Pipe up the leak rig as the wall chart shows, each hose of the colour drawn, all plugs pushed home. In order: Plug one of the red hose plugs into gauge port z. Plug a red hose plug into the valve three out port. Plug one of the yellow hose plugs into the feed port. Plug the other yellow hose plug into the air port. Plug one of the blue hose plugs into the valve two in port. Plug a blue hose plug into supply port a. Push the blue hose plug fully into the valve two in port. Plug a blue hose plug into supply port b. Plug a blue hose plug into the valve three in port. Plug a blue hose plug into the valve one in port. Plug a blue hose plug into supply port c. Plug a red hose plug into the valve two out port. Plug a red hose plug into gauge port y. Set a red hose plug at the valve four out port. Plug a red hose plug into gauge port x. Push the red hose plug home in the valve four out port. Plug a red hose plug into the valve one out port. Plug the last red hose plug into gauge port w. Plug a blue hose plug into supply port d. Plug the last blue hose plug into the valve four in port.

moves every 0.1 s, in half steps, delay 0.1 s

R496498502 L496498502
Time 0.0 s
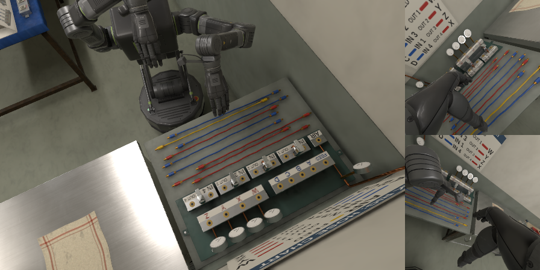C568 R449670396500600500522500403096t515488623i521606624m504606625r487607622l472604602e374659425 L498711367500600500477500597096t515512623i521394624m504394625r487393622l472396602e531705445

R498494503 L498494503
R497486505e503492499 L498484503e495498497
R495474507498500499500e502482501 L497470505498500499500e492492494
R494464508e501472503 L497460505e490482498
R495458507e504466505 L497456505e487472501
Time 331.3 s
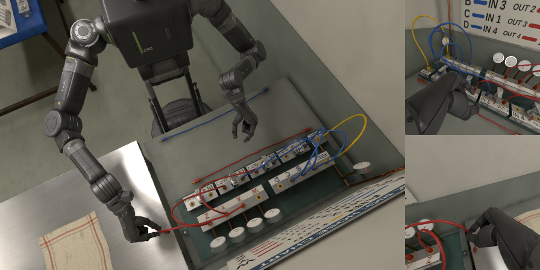C568 R450711246569572491487500401000t515538626i516553626m506545562r490542556l478542551e366685333 L525721331472572436409500540013t515473624i515434625m507457574r490460566l479461560e545725435

hold
hold
hold
hold
hold
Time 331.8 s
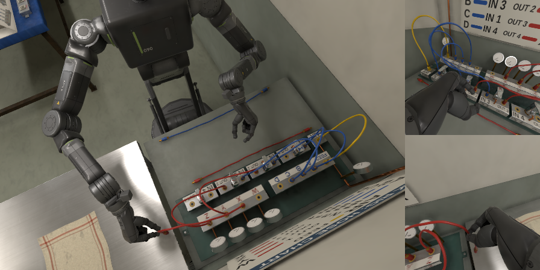C568 R450710246569572491488500401000t515538626i516553626m506545562r490543556l478542551e366685333 L525721331472572436409500540013t515473624i515434625m507457574r490460566l479461560e545725435

hold
hold
hold
hold
hold
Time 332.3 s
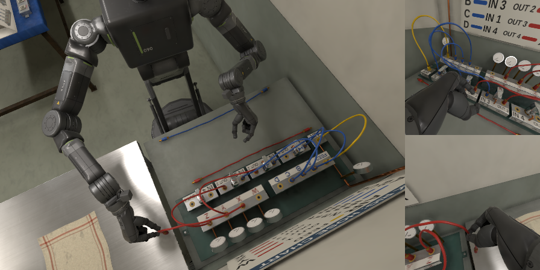C568 R450710246569572491488500401000t515538626i516553626m506545562r490543556l478542551e366685333 L525721331472572436409500540013t515473624i515434625m507457574r490460566l479461560e545725435

hold
hold
hold
hold
hold
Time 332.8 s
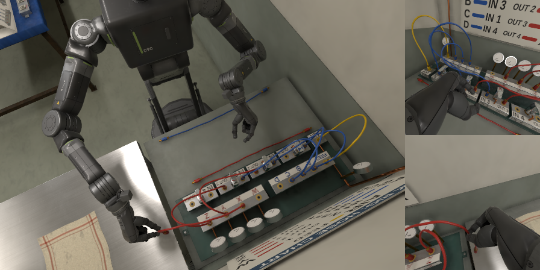C568 R450710246569572491488500401000t515538626i516553626m506545562r490543556l478542551e366685333 L525721331472572436409500540013t515473624i515434625m507457574r490460566l479461560e545725435

hold
hold
hold
hold
hold
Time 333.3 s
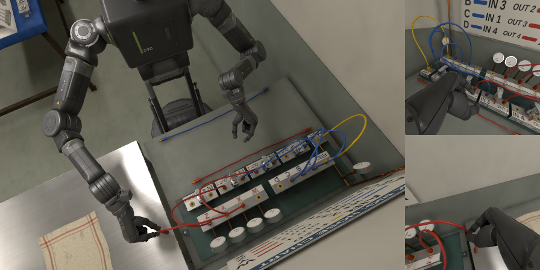C568 R450710246569572491488500401000t515538626i516553626m506545562r490543556l478542551e366685333 L525721331472572436409500540013t515473624i515434625m507457574r490460566l479461560e545725435

hold
hold
R499498502500498511500
R499498502501496522500
R499496502501494528500
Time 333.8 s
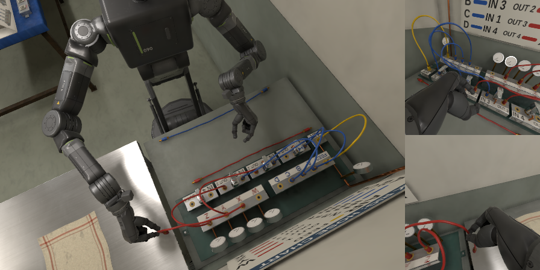C568 R450710246565575492489500401000t515538626i516553626m506545562r490543556l478542551e367684332 L524721331472572436409500540013t515473624i515434625m507457574r490460566l479461560e545725435

R501498503501492532500
R501498503501492534500
R499500502501494534500
R497504501502494537500
R499506504502492537500
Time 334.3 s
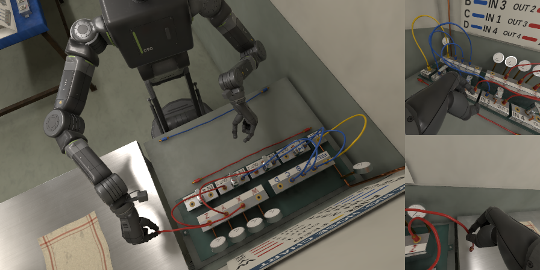C568 R449712246541591496495498400000t515538626i516553626m506545562r490543556l478542551e373678329 L525721331472572436409500540013t515473624i515434625m507457574r490460566l479461560e545725435

R497512503500492536500
R496518501501494534500
R496524501501494532500e536482494
R495526502500494530500e534486493
R493528502501494528500e533496497
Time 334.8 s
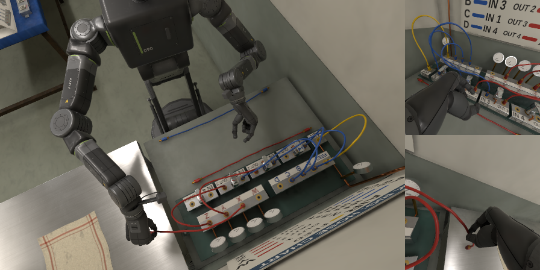C568 R447717246512599499502499400000t515538626i516553626m506545562r490543556l478542551e383673327 L525721331472572436409500540013t515473624i515434625m507457574r490460566l479461560e545725435

R495530502501494526500
R495530502500496523500
R495524502500496519500
R496514501500498513500
R497506501500498506500
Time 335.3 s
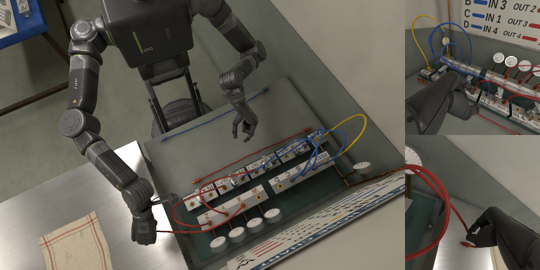C568 R445724246491600499506500400000t515538626i516553626m506545562r490543556l478542551e390673327 L525721331472572436409500540013t515473624i515434625m507457574r490460566l479461560e545725435

hold
hold
hold
R497486503499502502500
R495474502
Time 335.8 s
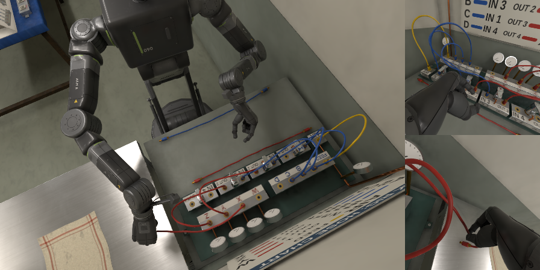C568 R444725246489599499507500400000t515538626i516553626m506545562r490543556l478542551e391674327 L525721331472572436409500540013t515473624i515434625m507457574r490460566l479461560e545725435

R493464502501502504500
R490462503500500506500
R490458503499502508500
R489460502499502508500
R487464502499502508500
